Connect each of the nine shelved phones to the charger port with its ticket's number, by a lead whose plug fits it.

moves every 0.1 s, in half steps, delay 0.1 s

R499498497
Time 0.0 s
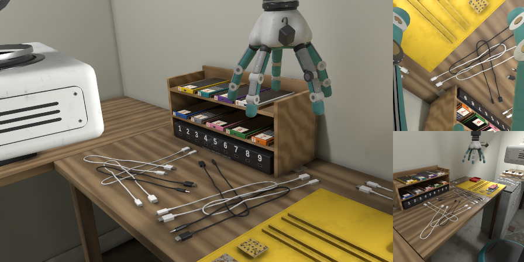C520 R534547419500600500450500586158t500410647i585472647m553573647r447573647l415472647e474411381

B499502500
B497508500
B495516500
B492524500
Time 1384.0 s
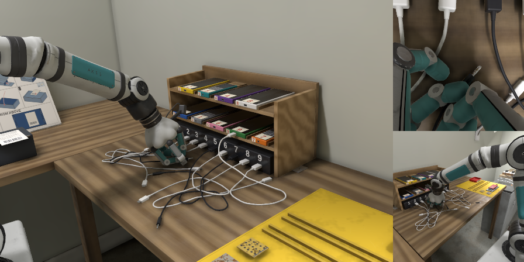C520 R481615506544589512481522404023t500470633i479507591m509511630r514501615l510490616e392519426

hold
Rt500504504
hold
Rt500506502
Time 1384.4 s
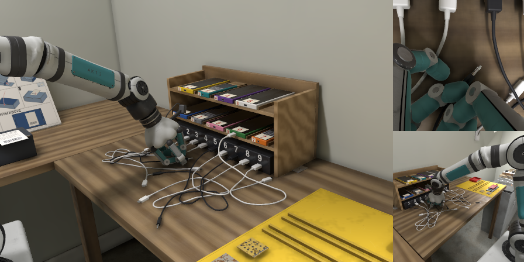C520 R480615506544589512481522404021t500473636i479507591m509511630r514501615l510490616e392519426

Rt500511495
Rt500511495
Rt500511495
Rt500510494
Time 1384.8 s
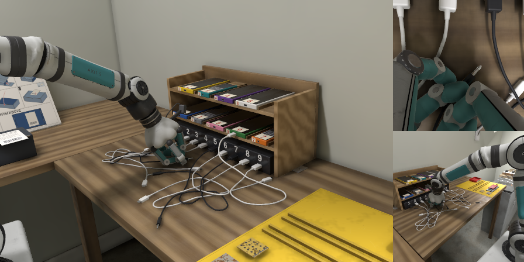C520 R480615506544589512481522404014t500483632i479507591m509511630r514501615l510490616e392519426

Rt500510495
Rt500509495
Rt500509495
Rt500510494
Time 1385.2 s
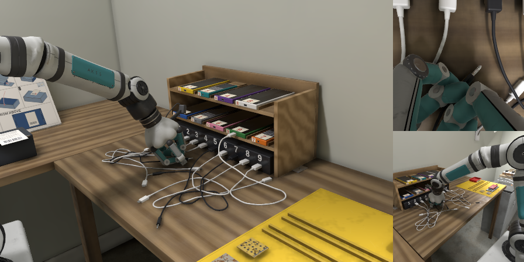C520 R480615506544589512481522404010t500489631i479507591m509511630r514501615l510491615e392519426

Rt500510493
Rt500510493m496496495
Rt500510493
Rt500510493m496496495r499494494
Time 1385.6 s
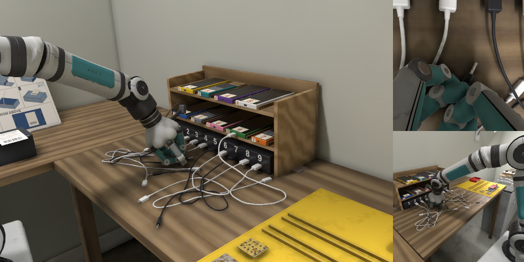C520 R480615506544589512481522404009t500491631i479507591m510512631r514502615l510491615e392519426

Rt500510493m497497497
Rt500510493l502506494
Rt500510493
Rt500510493
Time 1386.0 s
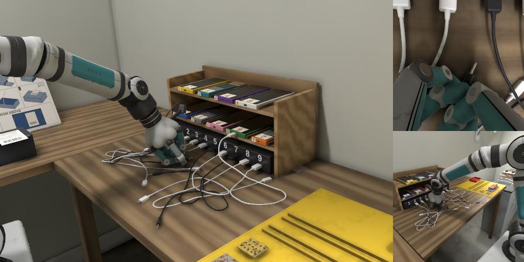C520 R480615506544589512481522404009t500493631i479507590m510513631r514502615l510492615e392519426

R499500497t500510493
R499502497t500510493
R499504497t500510493m497496497r499494495
hold
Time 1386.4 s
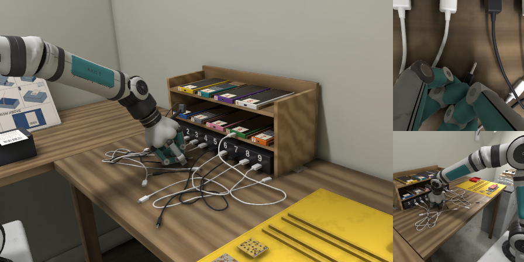C520 R480615506544589512481523404008t500494632i479507590m510514631r514503615l510492615e392519426

Rt500510493
Rl502506494
R500498496
R500488496
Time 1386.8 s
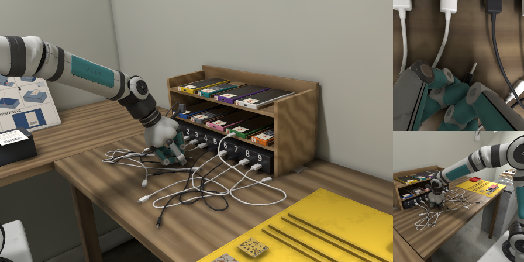C520 R480614506544589512481523404008t500495633i479507590m510514632r513503615l510492615e392519426

R501478498t500510493
R498472499
R499480497t500510493
R499490497
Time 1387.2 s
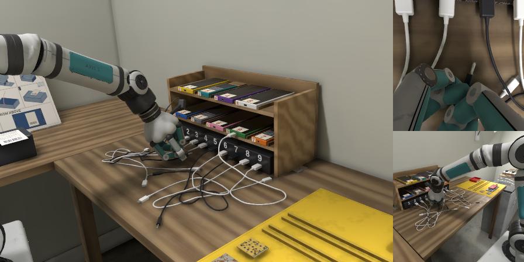C520 R480610506544589512481522404008t500497633i479507590m511515632r513503615l510492615e391519425

hold
hold
R498492503500496500500
R497484510498492499500
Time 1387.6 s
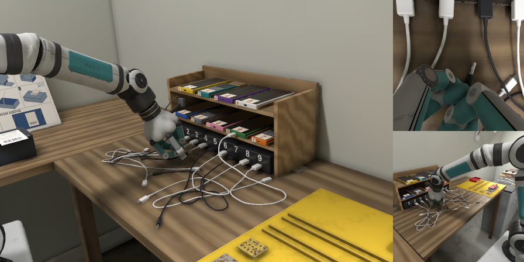C520 R480610506544589512481522404007t500497634i479507590m511515632r513503615l510492615e391519425

R493474517497486501500
R491468520497482501500
R492466523496482500500
R494468524496484500500
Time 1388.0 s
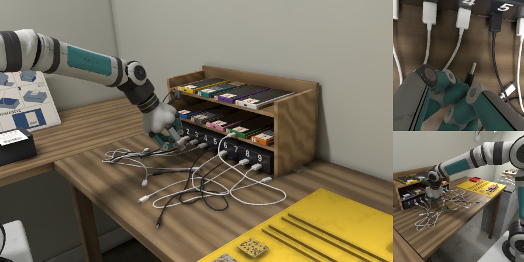C520 R479604510543589515492520402007t500498634i479507590m511515632r513503615l510492615e391519425

R497474526497486501500
R499478527497488501500
R503482527498490499500
R505484528498490499500
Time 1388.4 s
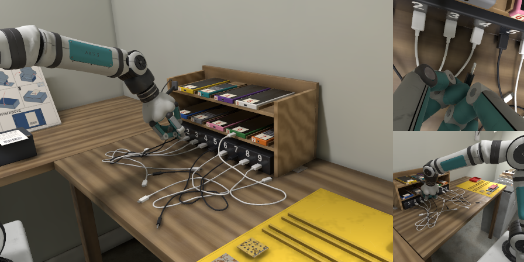C520 R478599518541590517503517402007t500497634i479507590m511515632r513503615l510492615e392519428

R505484528498490499500
R506484526498490499500
R504486521498492499500
R501488514
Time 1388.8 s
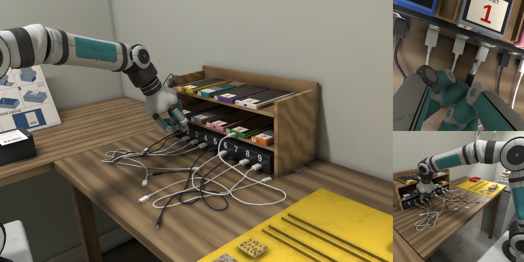C520 R480596524540590518510515402007t500498634i479507590m511515632r513503615l510492615e395521432

R501494507500498500500
R500498500
hold
hold
hold
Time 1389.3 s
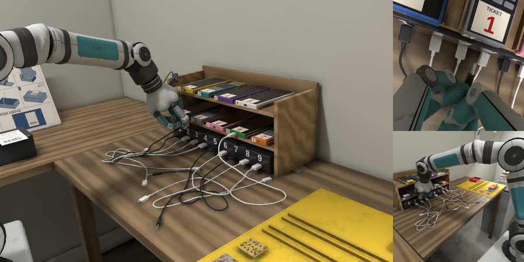C520 R480595525540590518511515402007t500498634i479507590m511515632r513503615l510492615e395521433

R507496504
R516496511
R520496513
R516496511
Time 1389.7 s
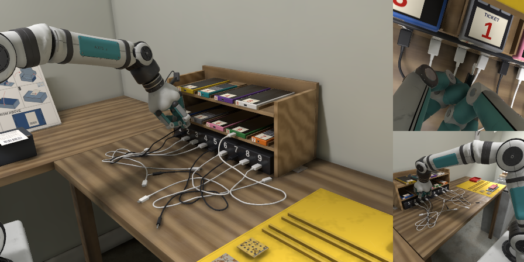C520 R482595526540590518511515402007t500498634i479507590m511515632r513503615l510492615e396522434

R510496508
hold
hold
hold
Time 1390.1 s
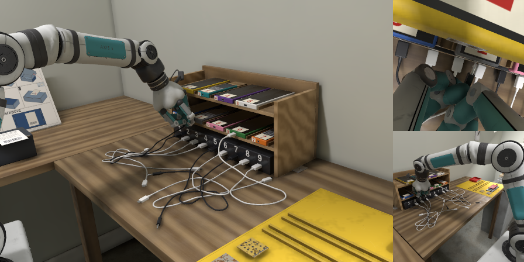C520 R484595529540590518511515402007t500498634i479507590m511515632r513503615l510492615e398523437

hold
hold
hold
hold
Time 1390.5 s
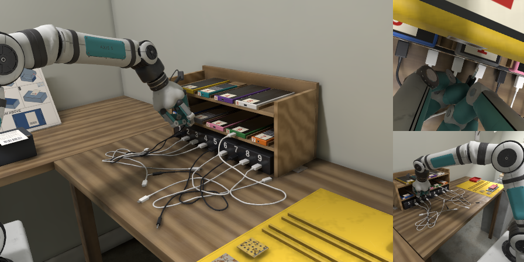C520 R484595528540590518511515402007t500498633i479507590m510515632r513503615l510492615e398523436

hold
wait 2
Rm498496498
hold
hold
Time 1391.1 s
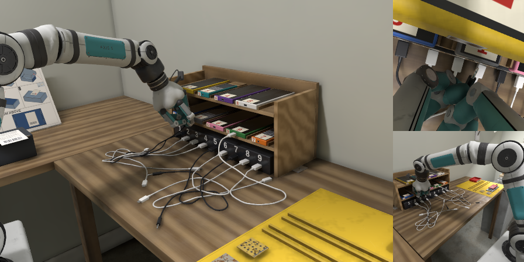C520 R484595528540590518511515402006t500498634i479507590m511515632r513503615l510492615e398523436

hold
hold
hold
R494500490
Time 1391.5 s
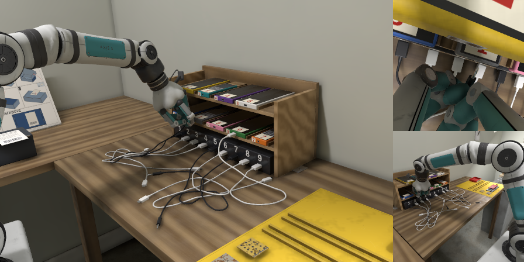C520 R484595528540590518511515402006t500498634i479507590m511515632r513503615l510492615e398523436

R487504482
R482506474
R476510469
R477512464502502501500
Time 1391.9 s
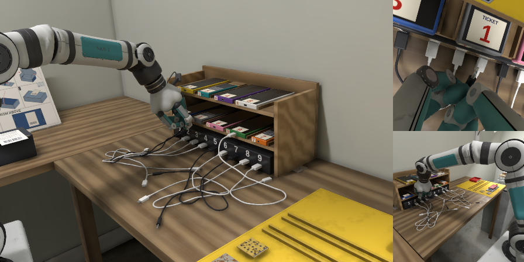C520 R482596525540590518511515402007t500498633i479507590m511515632r513503615l510492615e396521434

R478514461501504503500
R480516457501508503500
R483516456503512504500
R484514455503512504500
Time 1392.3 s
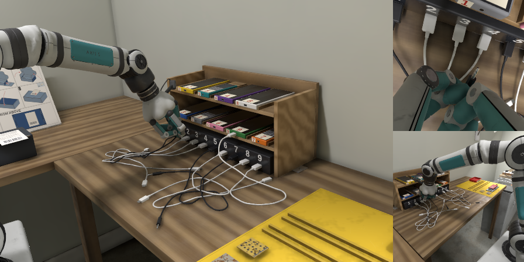C520 R477600516540590518506516402007t500498634i479507590m511515632r513503615l510492615e391519426

R482516454503512504500
R481518455503512504500m498497498
R483516456503510504500
R488512464501508503500
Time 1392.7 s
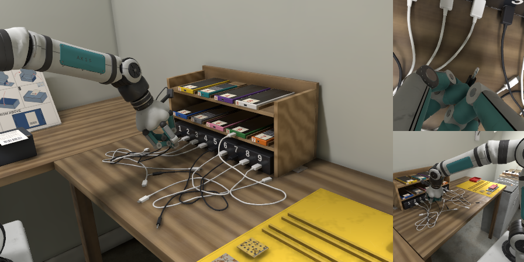C520 R473604508539591516498518402006t500498634i479507590m511515632r513503615l510492615e388518421

R491508475501508503500
R494504485
hold
hold
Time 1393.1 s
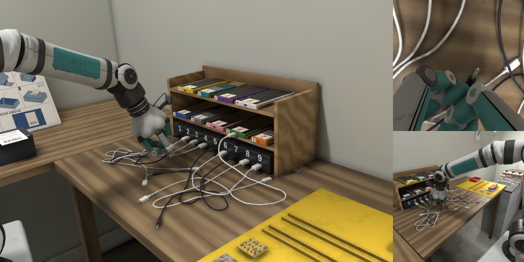C520 R471606502538591515492519402007t500498634i479507590m511515632r513503615l510492615e385517418

Rr499494495
hold
hold
Rm498496498
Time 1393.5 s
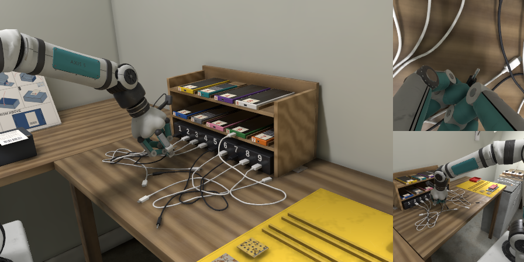C520 R471606502538591515493519402007t500499633i479507590m511515632r513503615l510492615e385517418

hold
hold
Re503488504
R499500497e504480505
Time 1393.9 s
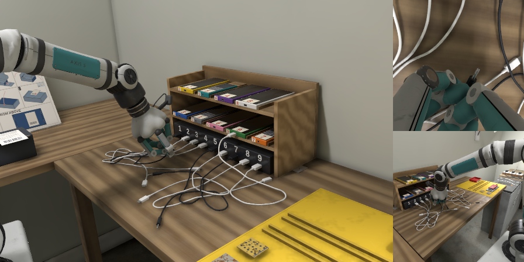C520 R471606502538591515493519402007t500499633i479507590m511515632r513503615l510492615e386516419

Re505476507
Re507474508
Re507472508
Re509470509
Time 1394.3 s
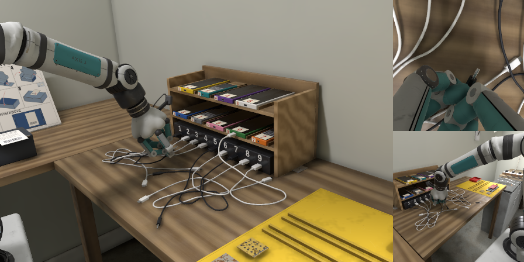C520 R471606502538591515492519402007t500499633i479507590m511515632r513503615l510492615e387510420

Re509466512
Re511462513
Re513462514
Rr499494495e512462516
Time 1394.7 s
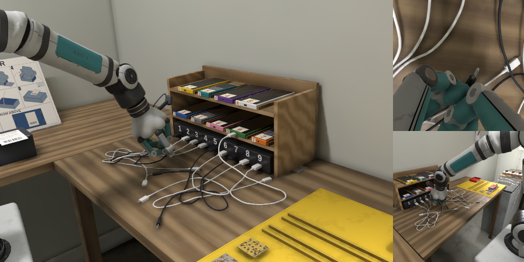C520 R471606502538591515493519402006t500498634i479507590m511515632r513503615l510493615e389502423

Re514464517
Re514464517
Re514464517
Re515464518
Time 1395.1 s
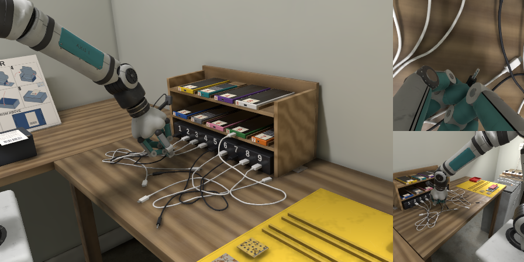C520 R471607502538591515492519402007t500499633i479507590m511515632r513503615l510492615e392496426

Re515464518
Re515466518
R499498497e515468518
Re514472517
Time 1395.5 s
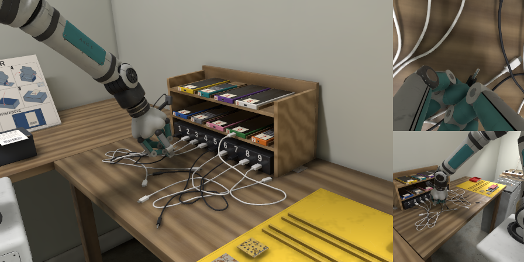C520 R471607502538591515492519402007t500499633i479507590m511515632r513503615l510492615e395489430

Re513476514
Rm498497498e509480512
Re509484509
R499496497
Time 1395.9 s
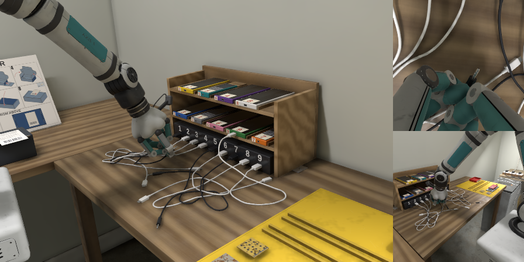C520 R471607502538591515493519402007t500499633i479507590m511515632r513503615l510492615e398482434

Re504492505
hold
hold
hold
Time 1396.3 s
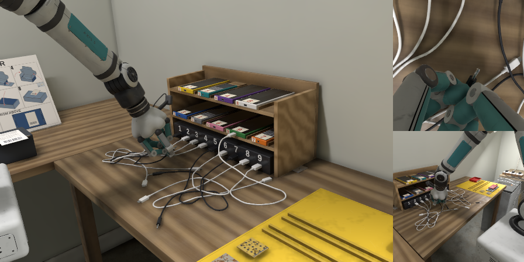C520 R471606502538591515493519402007t500499633i479507590m511515632r513504615l510493615e399481434

hold
hold
Rr499494495
hold
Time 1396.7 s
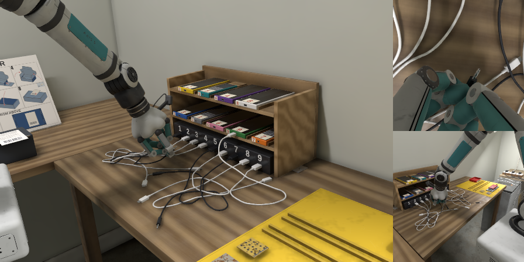C520 R471606502538591515493519402007t500499633i479507590m511516632r513503615l510492615e399481434

R500498496503502502500
R501498494509504505500
R499496493516506509500
R499496493519508511500
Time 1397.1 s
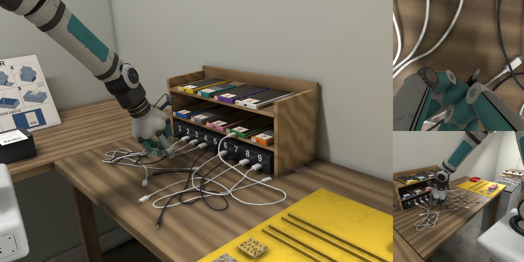C520 R471606501536592518490523403007t500499633i479507590m511516632r513504615l510492615e399481433

R500496491520508509500
R500498491521508507500
R500498491520510504500
R501498489518510501500
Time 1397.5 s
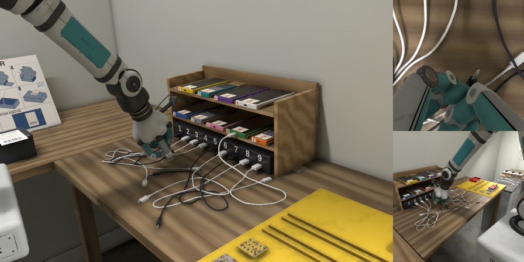C520 R471606500531590531481538410007t500499633i479507590m511516632r513504615l510493615e398480429

R499498490516510500500
R500498488513512498500
R501496489511512497500
R499498490509510496500
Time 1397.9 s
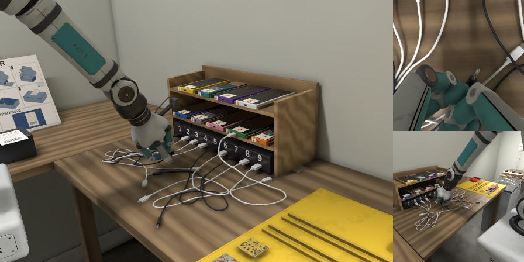C520 R472606499535586537474547416007t500499633i479507590m510515632r513504614l510493615e397479427

R499498490509512496500
R500498488509512496500
R501498489507510495500
R499500490507510495500
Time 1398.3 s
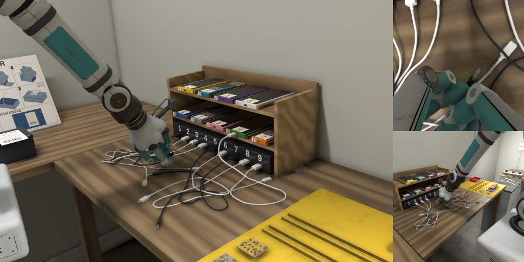C520 R472606497541582539469553421007t500499633i479507590m511516632r513504615l510493615e396479426

R499500490507512495500
R500498488507510495500
R500498491507510495500
R500498491507510495500
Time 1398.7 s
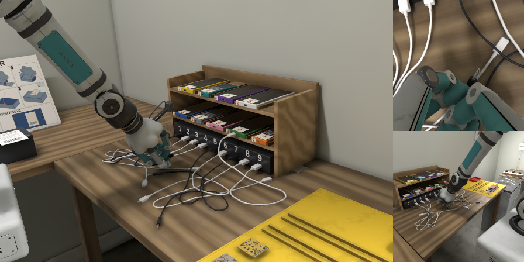C520 R472606495548578540464559428007t500499633i479507590m511516632r513504615l510493615e395478425

R499500490507510495500
R501498489507512495500
R500498491504512493500
R499500490502510492500
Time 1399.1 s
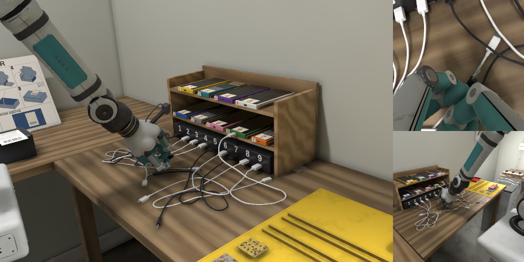C520 R472606494555574539461564434007t500499633i479507590m511516632r513504615l510493615e394478426

R499500490499510493500
R500498491496512491500
R500498491493512492500
R500500491492512493500
